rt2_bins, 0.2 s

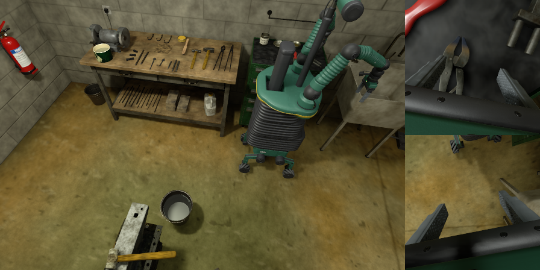R 446 -81 360, 0 0 -100, 0 100 0, 92. L 229 540 307, -12 16 -98, 77 64 1, 92. Base. Camera -518 -1456 1467, -8 61 -79, 99 14 1

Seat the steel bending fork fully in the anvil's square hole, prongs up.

0 128 128 128 128 128 128 42 129 153 128 150 144 123 42 128 128 128
